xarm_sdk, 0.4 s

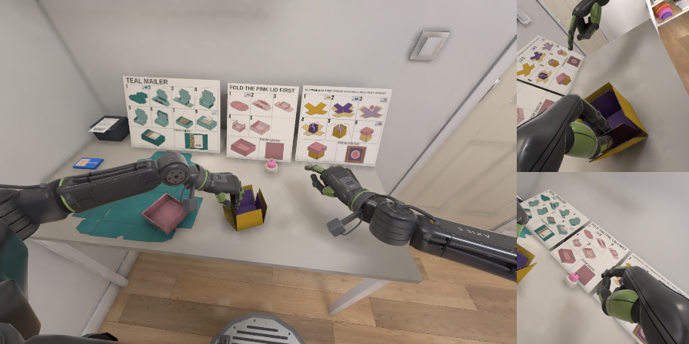R 480 -129 933, 48 24 -84, 77 34 54, 0, tips 33 78 94, 29 110 122, 6 40 64, -10 37 59, -22 37 54. L 437 120 867, 2 -9 -100, -44 89 -9, 0, tips 15 -38 125, 23 -50 125, 6 -51 125, -10 -43 56, -22 -41 51. Base. Head 6 46. Camera 102 8 1372, 69 7 -72, 10 -99 0
right.set_servo_cartesian([480.3, -129.4, 933.2, 147.4, -0.8, 114.7])
right.set_gripper_position(0)
right.move_thumb(32.7, 78.1, 94.3)
right.move_index(29.2, 109.6, 121.8)
right.move_middle(5.7, 40.4, 63.8)
right.move_ring(-10.1, 37.3, 58.5)
right.move_little(-22.0, 37.5, 54.3)
left.set_servo_cartesian([436.9, 120.4, 867.5, -174.6, -1.1, -153.8])
left.set_gripper_position(0)
left.move_thumb(14.5, -38.3, 124.8)
left.move_index(23.3, -50.2, 125.3)
left.move_middle(5.6, -51.2, 124.9)
left.move_ring(-10.0, -43.0, 55.6)
left.move_little(-21.8, -41.4, 50.7)
base.move(0.0, 0.0, 0.0)
head.move(5.9, 46.0)

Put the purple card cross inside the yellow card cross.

right.set_servo_cartesian([480.4, -129.6, 933.0, 147.4, -0.8, 114.6])
right.move_thumb(32.8, 77.5, 94.1)
right.move_index(29.2, 109.7, 121.8)
right.move_middle(5.7, 40.5, 63.7)
right.move_ring(-10.2, 37.3, 58.3)
right.move_little(-21.9, 37.5, 54.7)
left.set_servo_cartesian([436.4, 120.7, 867.6, -174.9, -1.1, -153.8])
left.set_gripper_position(47)
left.move_thumb(14.4, -33.6, 125.0)
left.move_index(24.3, -57.6, 126.6)
left.move_middle(5.7, -55.6, 125.2)
left.move_ring(-10.4, -42.4, 55.7)
left.move_little(-21.2, -40.6, 51.2)
